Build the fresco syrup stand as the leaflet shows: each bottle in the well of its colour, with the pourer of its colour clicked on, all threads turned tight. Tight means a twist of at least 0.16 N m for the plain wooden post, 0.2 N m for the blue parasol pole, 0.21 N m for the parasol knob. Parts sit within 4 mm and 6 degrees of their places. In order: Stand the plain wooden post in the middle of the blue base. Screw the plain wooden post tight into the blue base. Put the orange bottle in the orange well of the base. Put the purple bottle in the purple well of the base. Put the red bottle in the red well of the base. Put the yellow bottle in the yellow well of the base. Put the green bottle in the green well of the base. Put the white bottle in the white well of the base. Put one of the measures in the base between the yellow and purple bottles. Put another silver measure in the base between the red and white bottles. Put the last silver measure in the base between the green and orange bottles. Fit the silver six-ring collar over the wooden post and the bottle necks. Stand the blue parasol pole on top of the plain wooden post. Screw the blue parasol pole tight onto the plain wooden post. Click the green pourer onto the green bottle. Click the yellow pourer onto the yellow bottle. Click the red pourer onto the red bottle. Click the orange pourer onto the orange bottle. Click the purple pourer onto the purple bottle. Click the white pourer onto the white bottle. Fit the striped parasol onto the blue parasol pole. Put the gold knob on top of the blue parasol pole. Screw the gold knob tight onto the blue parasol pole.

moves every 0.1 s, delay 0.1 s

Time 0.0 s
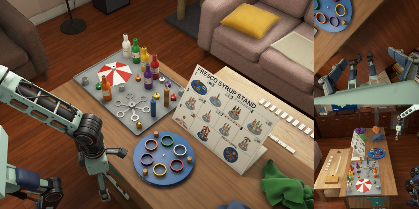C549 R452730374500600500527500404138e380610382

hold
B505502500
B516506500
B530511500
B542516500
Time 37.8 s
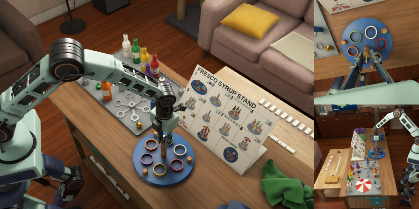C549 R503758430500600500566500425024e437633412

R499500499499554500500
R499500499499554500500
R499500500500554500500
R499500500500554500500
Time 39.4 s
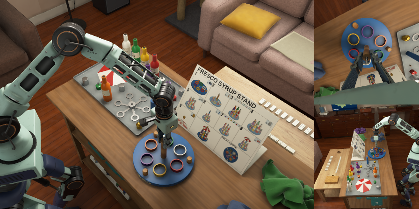C549 R503758430499600500448500585024e431639443

hold
hold
R500499500500500500512
hold
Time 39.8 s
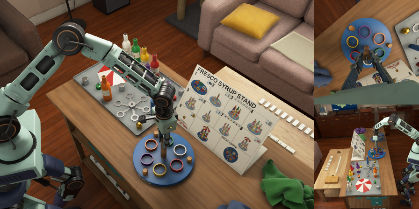C549 R503758430499600500456500590024e431639444

hold
hold
R500501500500496500500
R500500500500478500500
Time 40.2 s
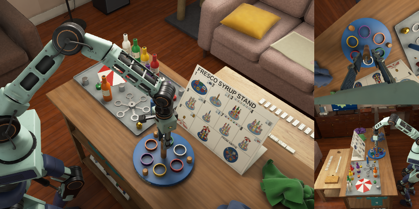C549 R503757430500600500455500590036e431639444

R500500500500459500500
R500500499500450500500
R500500500500448500500
R500500500500447500500
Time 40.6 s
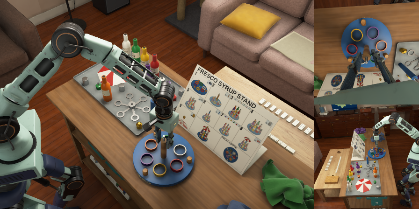C549 R503758430500600500407500538036e432636438

R500500499500449500500
R500499499500449500500
R500500500500448500500
R500500500500449500500
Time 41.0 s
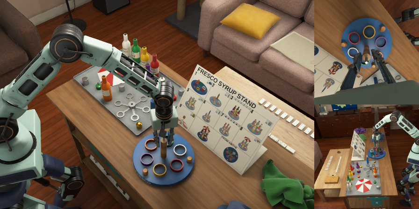C549 R503757430500600500405500470036e433634432

R500500500500449500500
R500500500500448501500
R500500500500449501500
R500500500500448500500
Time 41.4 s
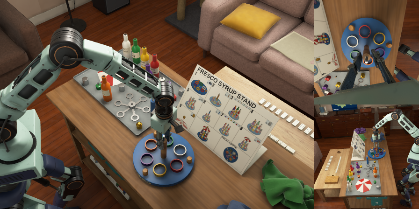C549 R503758430499600500454499411036e434633425

R500500499500449500500
R500500499500448500500
R500500500500448500500
R500500500500448500500
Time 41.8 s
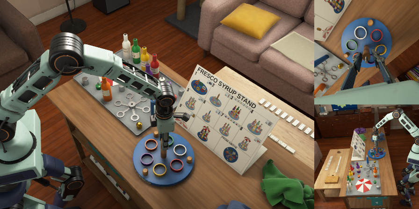C549 R503758430500600500531500405036e435632418

R500500500500449500500
R500500500500448501500
R500500500500448501500
R500500500500448500500
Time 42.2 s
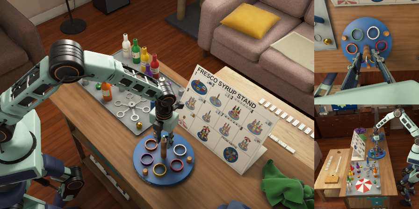C549 R503757430499600499589500455036e437633411

R499500500500449500500
R499500500500448500500
R500501500500448500500
R500500500500448501500
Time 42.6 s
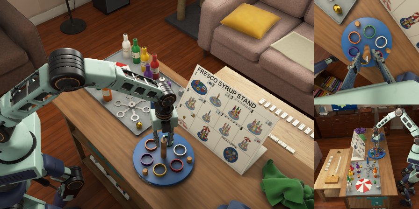C549 R503757430500600499595500531036e438634403

R500500500500448501500
R501500500500448500500
R500500500500451500500
R500500500500470500500
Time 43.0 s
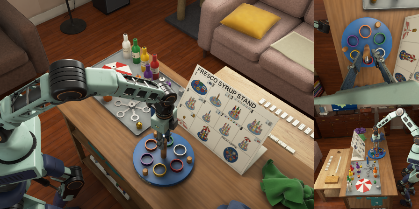C549 R503757430500600499538501593036e440637395

hold
R500500500500499500500
R500500500500500500463
hold
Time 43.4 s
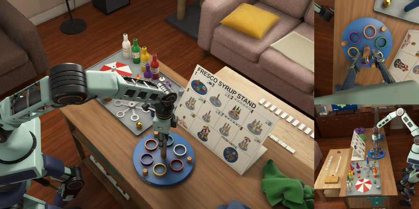C549 R503757430500600499529501596033e440638394

R500500500
hold
hold
hold
